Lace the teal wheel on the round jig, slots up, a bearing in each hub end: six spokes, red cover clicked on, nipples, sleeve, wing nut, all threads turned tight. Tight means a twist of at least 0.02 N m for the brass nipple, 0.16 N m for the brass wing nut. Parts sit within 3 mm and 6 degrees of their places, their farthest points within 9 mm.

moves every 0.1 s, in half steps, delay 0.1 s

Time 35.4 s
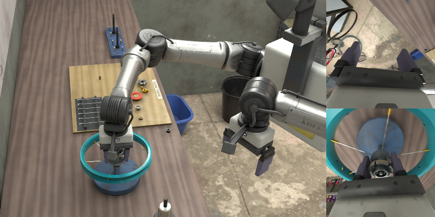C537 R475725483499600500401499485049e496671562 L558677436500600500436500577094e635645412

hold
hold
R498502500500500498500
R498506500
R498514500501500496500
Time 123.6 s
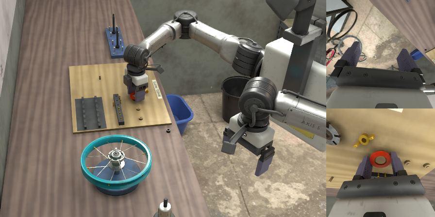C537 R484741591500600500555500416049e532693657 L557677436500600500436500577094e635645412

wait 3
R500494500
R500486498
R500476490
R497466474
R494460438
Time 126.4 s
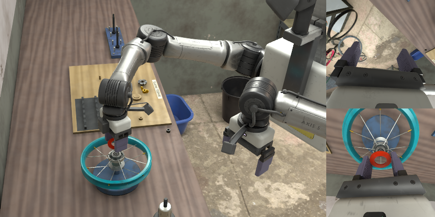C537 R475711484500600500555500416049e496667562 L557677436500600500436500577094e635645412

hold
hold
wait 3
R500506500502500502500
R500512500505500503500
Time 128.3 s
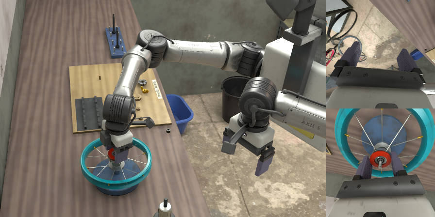C537 R474721484495600507555509417049e496671560 L558677435500600500436500577094e635645412

R500504502488500492500
R502504500491500494500
hold
hold
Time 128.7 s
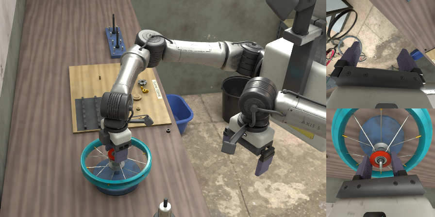C537 R475721484500600501555501416049e495672563 L557677436500600500436500577094e635645412

hold
R500500500500500498510
R500500500500500498506
hold
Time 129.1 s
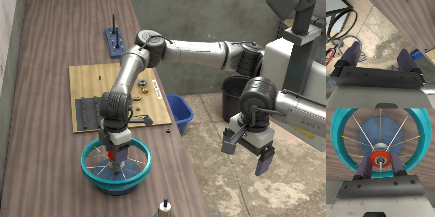C537 R475721484500600500555500416054e495672563 L557677436500600500436500577094e635645412

hold
hold
hold
R500496500
R500492500
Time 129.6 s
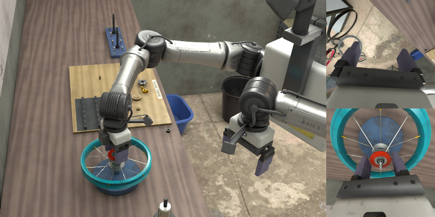C537 R475721484500600500555500416055e495672563 L557677436500600500436500577094e635645412

R498490500
R498492500
R500496500500500502500
hold
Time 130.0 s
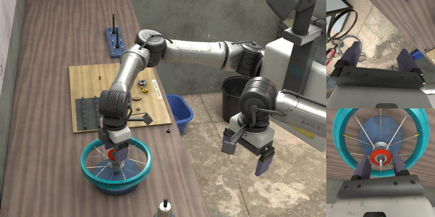C537 R474719484500600500555500416055e495672563 L557677436500600500436500577094e635645412

hold
R500500500500500500479
hold
hold
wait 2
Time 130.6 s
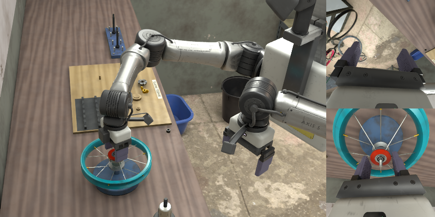C537 R475719484500600500555501416046e495671563 L557677436500600500436500577094e635645412

hold
hold
R500504500
R500508500
R500514500
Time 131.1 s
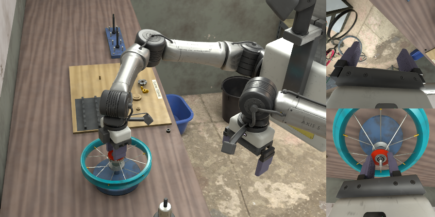C537 R475720484500600500555501416034e495672563 L557677436500600500436500577094e635645412

R500516500
R500522502
R500528502
R500530502
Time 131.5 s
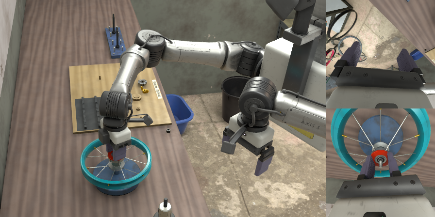C537 R474720484500600500555500417034e495672563 L557677436500600500436500577094e635645412

R500532502
hold
hold
R500526502
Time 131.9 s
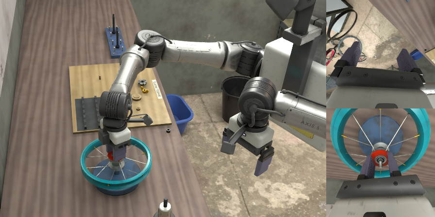C537 R474721484500600500555500417034e495672563 L557677436500600500436500577094e635645412

R500520502
R500506502
R500488502
R500464502
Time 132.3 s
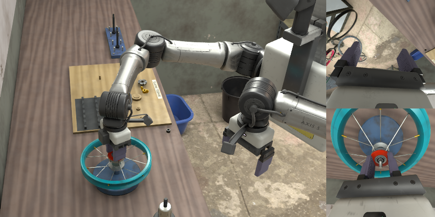C537 R475720484500600501555501416034e495672563 L557677435500600500436500577094e635645412

R498442502498502500478
R497444515496508503500
R497460535497516505500
R495490570496532511500e494480576
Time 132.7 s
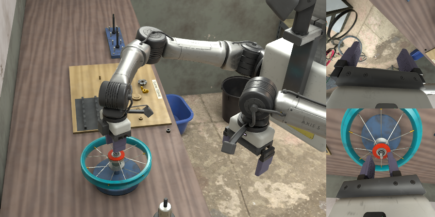C537 R474710486499600499552500414034e496667567 L557677435500600500436500577094e635645412

R491514600493546516500
R488530618493552518500
R489532620496554519500
R491532620498554521500
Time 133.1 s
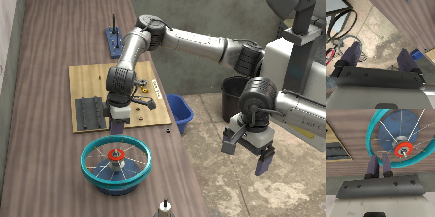C537 R472714510485599498517500402012e495668591 L557677436500600500436500577094e635645412

R489532620498554521500
R490532624502554520500
R490530624504556520500
R490530618505552517500
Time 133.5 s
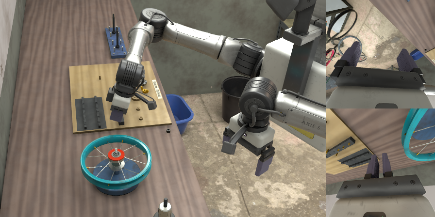C537 R470720532472596505483500401012e499673612 L557677436500600500436500577094e635645412

R490528608505548515500e526522570
R494526595507542513500e523518557
R495520580507536513500e521516545
R495514558506526509500
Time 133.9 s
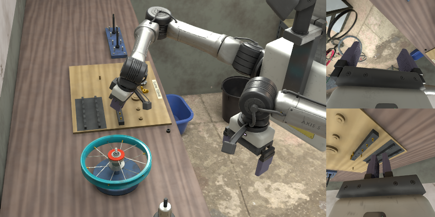C537 R469725553466592519452500412012e504677625 L557677436500600500436500577094e635644412

R497510539503518506500
R498504523503510504500
R498504513
hold
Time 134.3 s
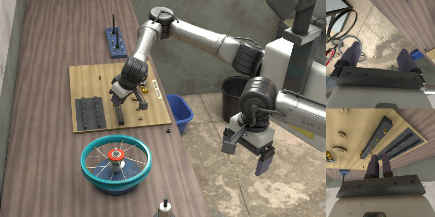C537 R468727561464590525442500418012e506679628 L557677436500600500436500577094e635645412

hold
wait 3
R500504500502502502500
R500510500505502507500
R502522498509500515500
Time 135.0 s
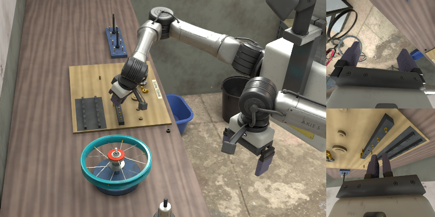C537 R468728561463589527442500419012e506679628 L557677436500600500436500577094e635645412

R502534498514500520500
R502538500511500516500
R500532500508500511500
R498520500
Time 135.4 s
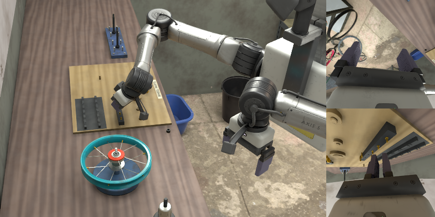C537 R468735561453582534442500419012e504680624 L557677436500600500436500577094e635645412

R500510500
R500504500
hold
R500500500500500500488
